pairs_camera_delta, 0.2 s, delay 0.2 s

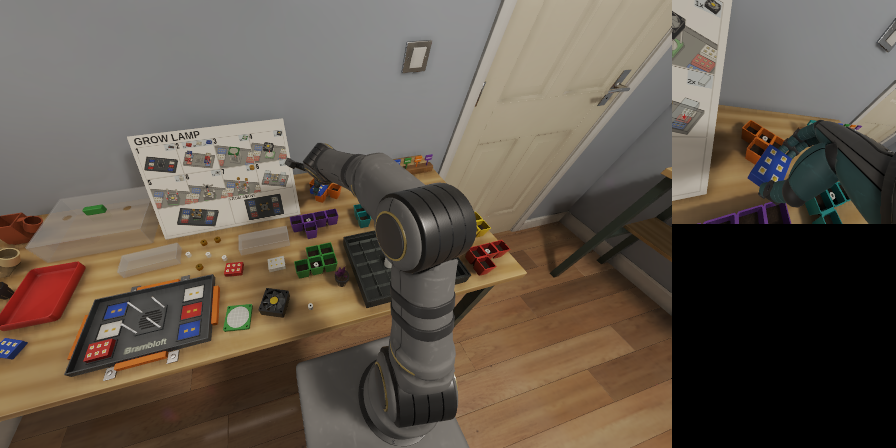R -46 -110 747, -28 53 80, 45 -66 60, 40, tips 14 14 105, 17 65 105, 4 66 105. Base. Camera 604, 0 -67 -74

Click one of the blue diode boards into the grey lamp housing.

position x=-48 y=+37 z=-33 rotation rx=-0.3 ry=-13.1 rz=-14.7 grip=-15 thumb thumb_x=+4 thumb_y=+39 thumb_z=-15 index index_x=+0 index_y=-27 index_z=-8 middle middle_x=+0 middle_y=-16 middle_z=-5 | base forward=+0 left=+0 turn_left=+0.0
